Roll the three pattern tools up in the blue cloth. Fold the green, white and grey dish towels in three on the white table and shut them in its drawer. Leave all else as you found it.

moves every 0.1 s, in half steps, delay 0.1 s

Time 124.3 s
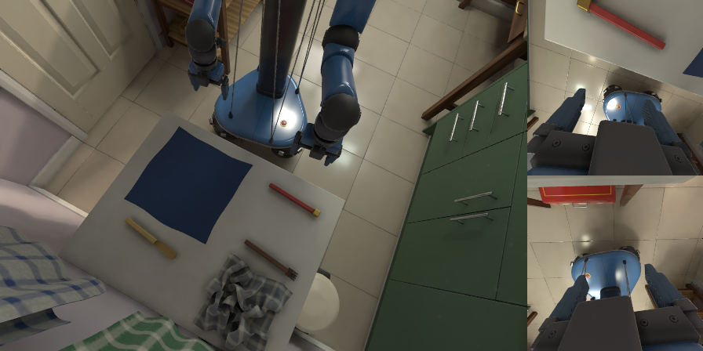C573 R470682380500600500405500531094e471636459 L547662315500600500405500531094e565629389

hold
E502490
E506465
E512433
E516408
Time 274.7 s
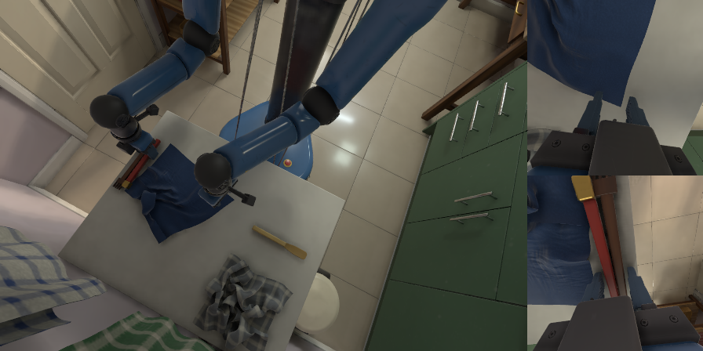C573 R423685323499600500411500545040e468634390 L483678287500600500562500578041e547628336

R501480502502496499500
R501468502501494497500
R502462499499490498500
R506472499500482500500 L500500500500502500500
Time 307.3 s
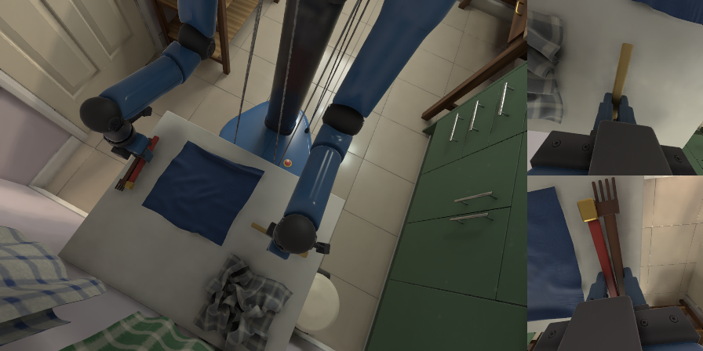C573 R423678318500600500406500534029e466632384 L524676256499600500547500588013e560629327

R527498482500466500500 L490494507
R529500481500466500500 L490494507
R527498482500466500500 L490496507500502500500
R527498482500466500500 L488496508
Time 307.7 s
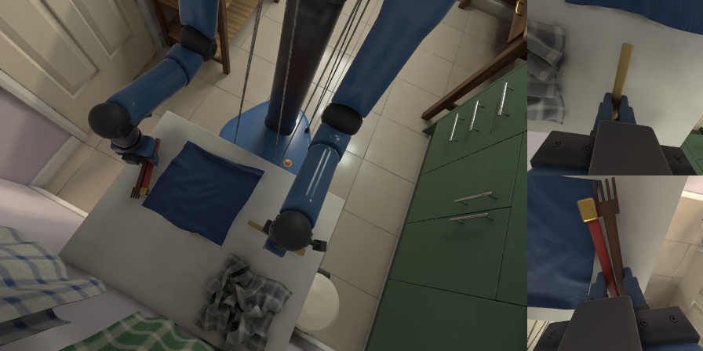C573 R429678313500600500400500509029e467632383 L522674258500600500547500588013e559629327

R527500482500466500500 L488496508
R528500479500466500500 L488496508
R528498479500466500500 L488496508
R527498482500466500500 L488498508
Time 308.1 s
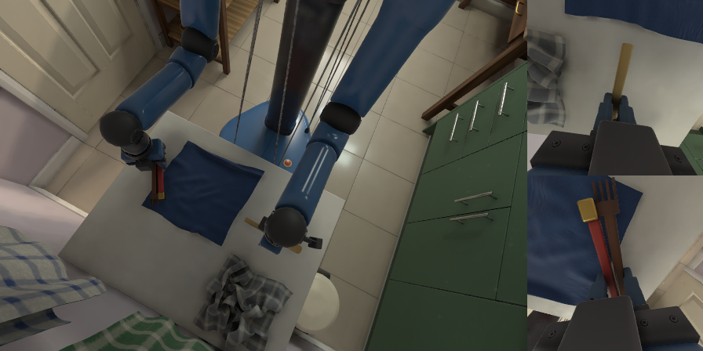C573 R435678309499600500401500483029e468632381 L519673259500600500548500588013e559629328

R528498484499466498500 L488498508500502500500
R527498482499466498500 L490496507
R527498482500466500500 L490496507
R527500482500468500500 L488496508
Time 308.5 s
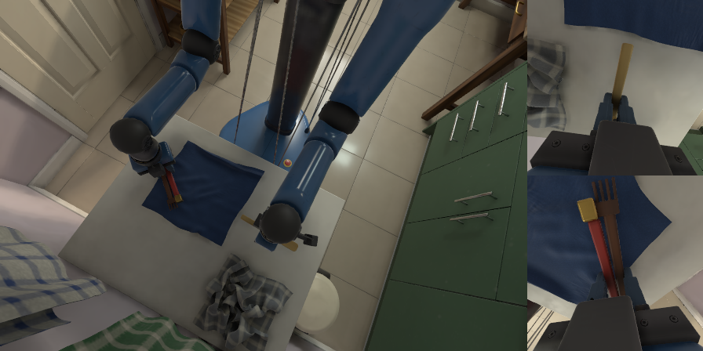C573 R441677305500600500410500457029e469631379 L517673261500600500549500587013e558629328

R529500481500466500500 L488496508
R527498482500466500500 L488496508
R527498482500466500500 L488496508
R527498482500466500500 L488496508500502500500
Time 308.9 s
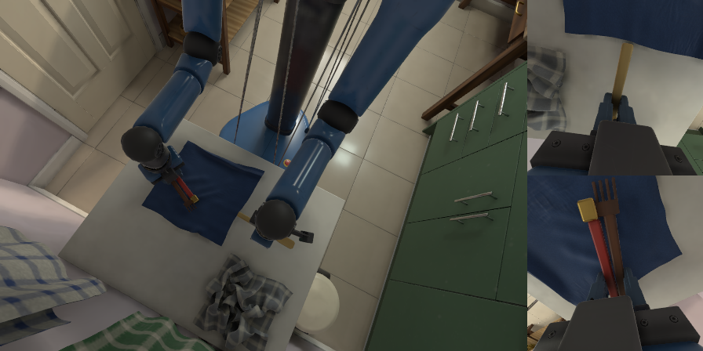C573 R447677301499600500424500435029e471630376 L514672263500600500549500587013e557629329

R527498482500466500500 L488496508
R527500482499468498500 L488496508
R525504483499470498500 L490496507
R521508485500472500500 L492496506
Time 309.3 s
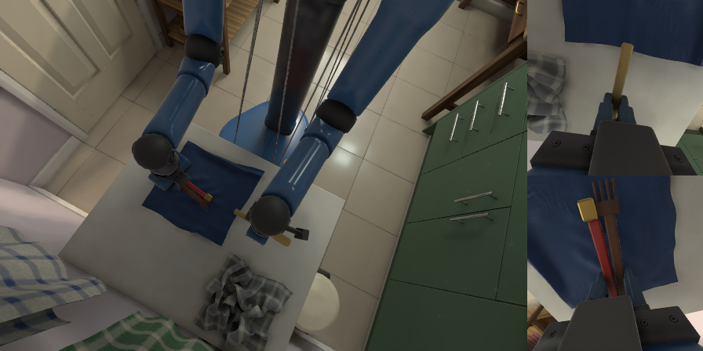C573 R453677297500600500443500418029e472630374 L512672265500600500550500587013e556629329

R519512488500484500500 L495498503
R514518493
R511520495
R509520495
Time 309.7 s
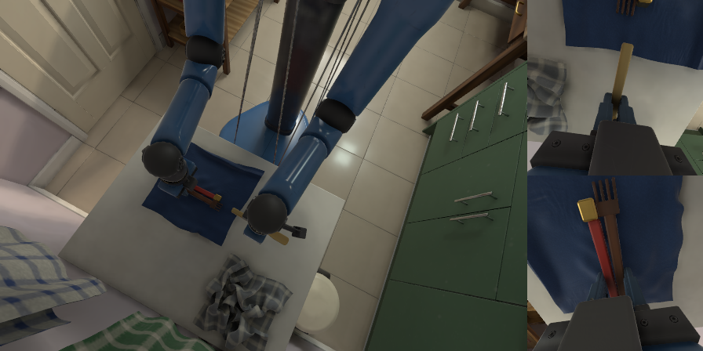C573 R457680294500600501454500411029e473629372 L510671265500600500550500587013e556629329

R507518496
R504512498
R502504499
hold
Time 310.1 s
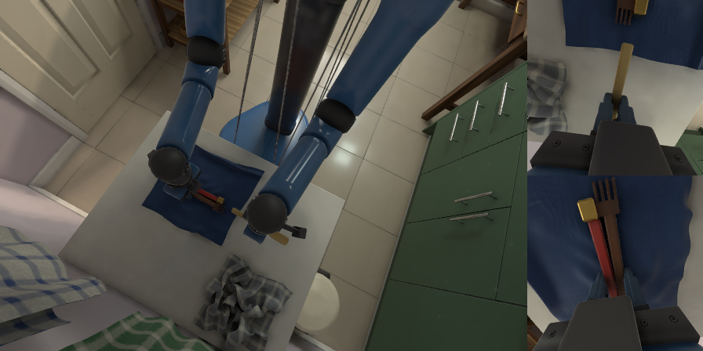C573 R459684293500600500454500411029e473629372 L510671265500600500550500587013e556629329

hold
hold
R500500500500498500511
hold
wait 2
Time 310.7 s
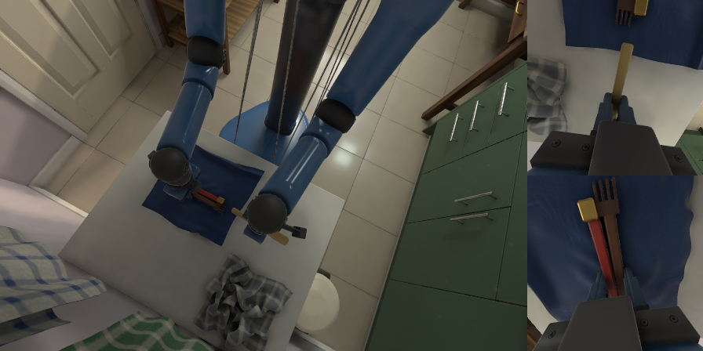C573 R459685293500600500455500411034e473629372 L510671265500600500550500587013e556629329

hold
hold
R499490503
R499480503
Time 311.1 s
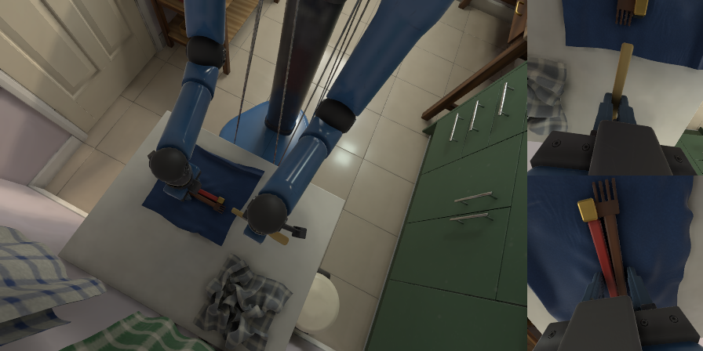C573 R459685293500600500455500411040e473629372 L510671265500600500550500587013e556629329

R499470503
R495462503 L497500504
R481464503 L479500513
R464472500498502501497 L455500523
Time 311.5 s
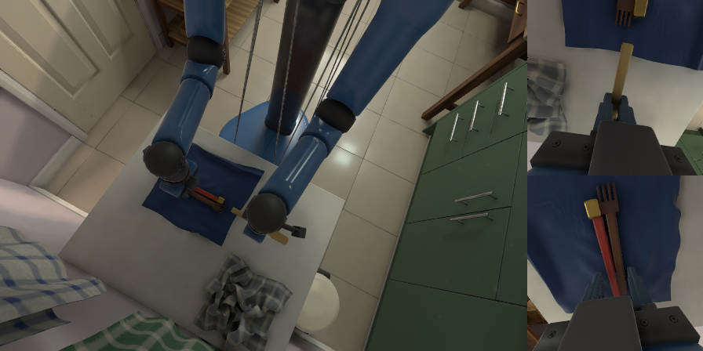C573 R458677294500600500455500411040e473629372 L510671266500600500550500587013e556629329

R448484499 L434500533
R435492499500500500500 L420502541
R430496499 L416502542
R432496498 L416502542
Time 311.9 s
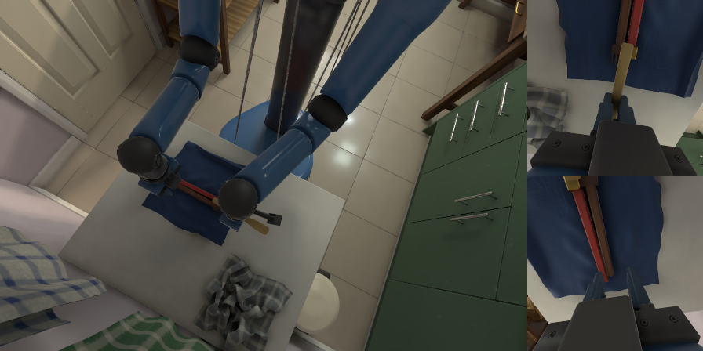C573 R448674294500600500454500411037e469628370 L497672272500600500550500587013e550628330

R433494500500500500500 L416502542
R433494500500500500497 L417502544
R432494498 L417504544
R435494499 L421506540
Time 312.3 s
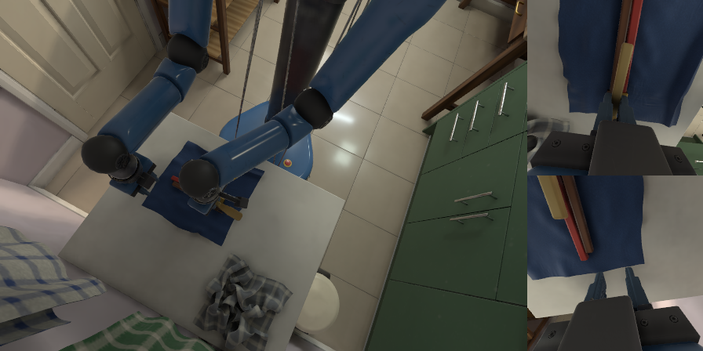C573 R431673293500600500454500411034e463625367 L476673283500600500550500587013e541624330

R460496500 L443510529
R487498500 L468516516
L485516510
L492510506
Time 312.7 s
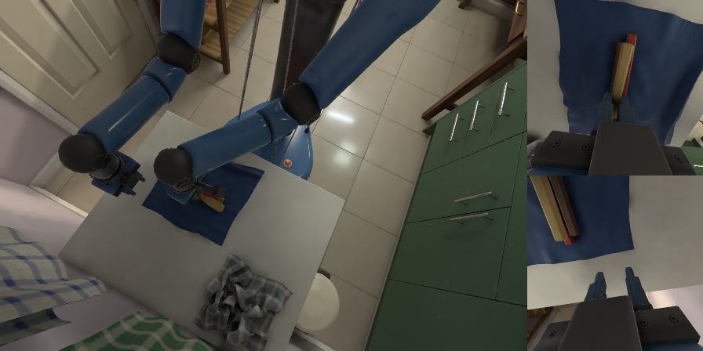C573 R423673293500600500454500411034e459623364 L464676289500600500550500587013e533621331

hold
R500500500 L498502501
hold
hold
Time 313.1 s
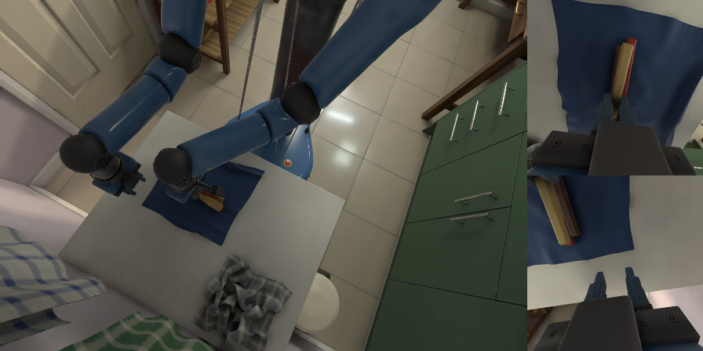C573 R423673293500600500454500411034e459623364 L464677289500600500550500587013e532620331

L502500499
L502504499
L502510499
L500512500
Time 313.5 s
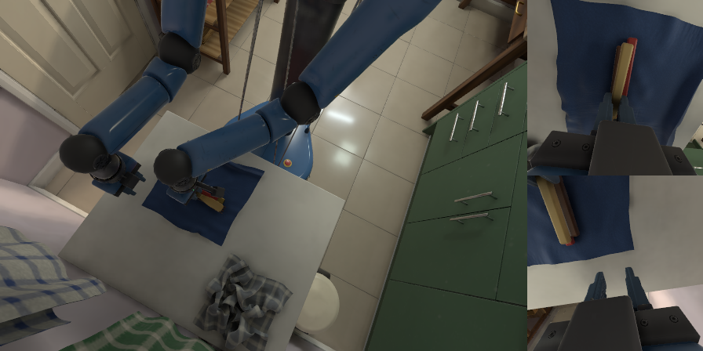C573 R423673293500600500454500411034e459623364 L464678289500600500550500587013e532620331

L500512500
L500512500
L500510500500502500500
L500504500
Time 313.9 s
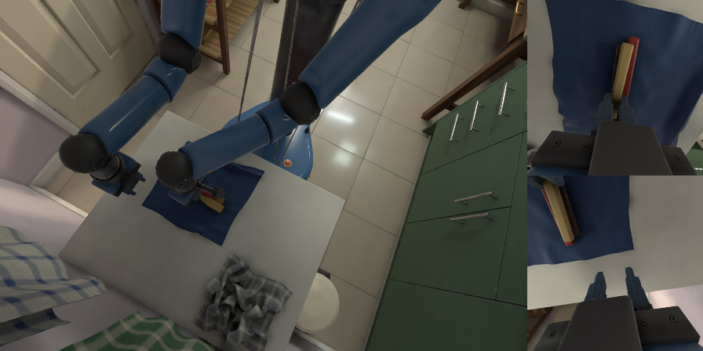C573 R423673293500600500454500411034e459623364 L464681289500600500550500587013e532620331

L501504502500500500500
hold
hold
L500504500501500502511
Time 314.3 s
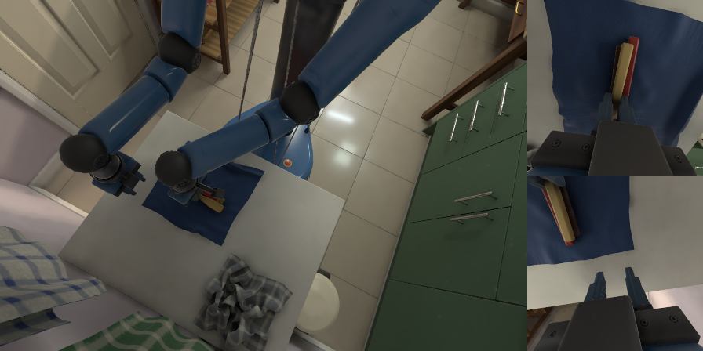C573 R423673293500600500454500411034e459623364 L464681289501600500550500586013e532620331

hold
hold
hold
hold
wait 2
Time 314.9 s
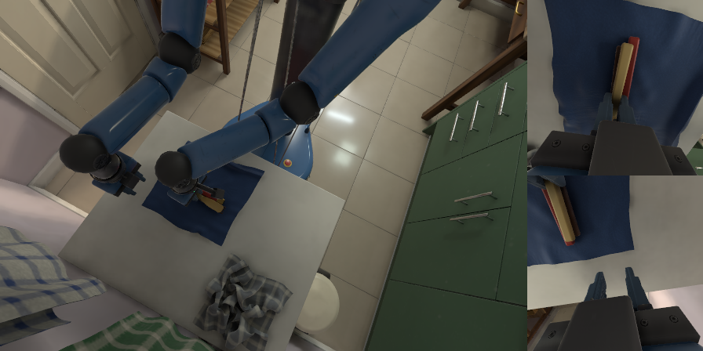C573 R423673293500600500454500411034e459623364 L464681289501600500550500586013e532620331

hold
hold
hold
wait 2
L503492501
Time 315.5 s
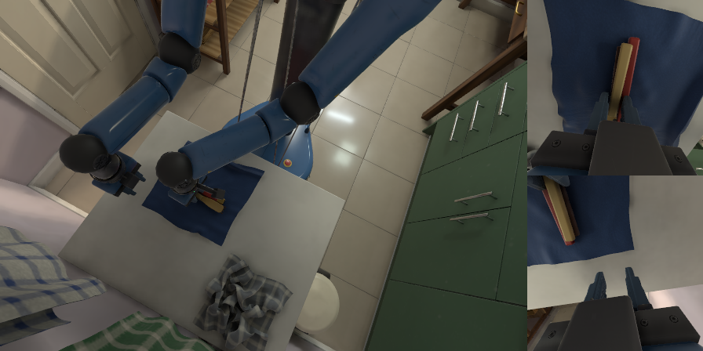C573 R423673293500600500454500411034e459623364 L464681289500600500550500586024e532620331

L503482501
L501472497
R502500499 L507466492500498500503
R507502492 L520474470
